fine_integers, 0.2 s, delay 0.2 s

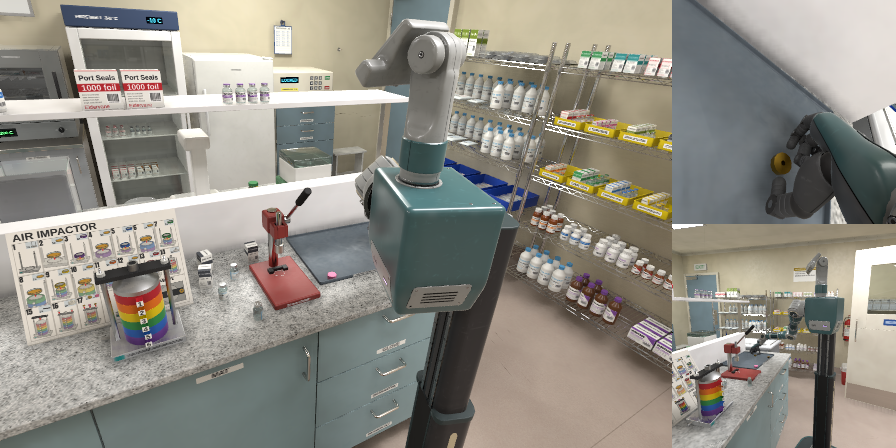R -120 -744 16, 0 1 -100, 26 -97 -1, 24, tips 17 20 106, 16 74 108, 6 43 74, -10 40 66, -21 39 59. Base. Camera 302 597 789, -17 -88 -45, -99 16 5
-11986,-74413,1590,-31065,-4142,-80,2416,1650,1951,10647,1634,7397,10779,635,4337,7412,-953,4041,6604,-2133,3945,5929,0,0,0

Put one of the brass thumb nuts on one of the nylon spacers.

-11945,-74438,730,-31058,-4164,-90,2430,1632,1922,10589,1601,7388,10779,637,4342,7343,-954,4043,6618,-2106,3948,5887,-3,-1,0
